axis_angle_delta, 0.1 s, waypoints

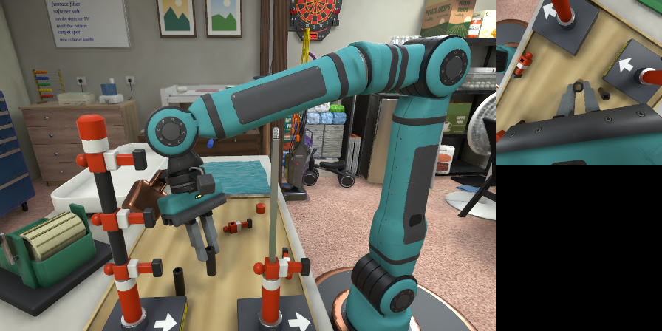R 566 106 101, -19 26 -95, 81 59 0, 17. Camera 572 512 417, -19 -92 -35, -98 20 -1

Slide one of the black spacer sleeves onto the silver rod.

position: -1.8 2.1 7.7; rotation: 0.06 0.05 -1.00 2.2; gripper: 1.0
